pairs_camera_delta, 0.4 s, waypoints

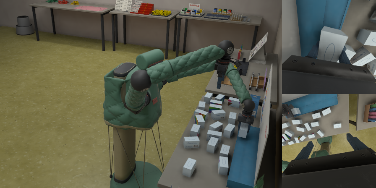R 464 -67 1688, -1 89 46, -39 42 -82, 110. L 765 267 2161, -1 89 46, -92 -19 35, 54. Base. Camera 1334, 1 -89 -46

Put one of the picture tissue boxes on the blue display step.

R: position x=+0 y=+0 z=+0 | L: position x=+3 y=+22 z=+9 grip=-1 | base forward=+0 left=+0 turn_left=+0.0
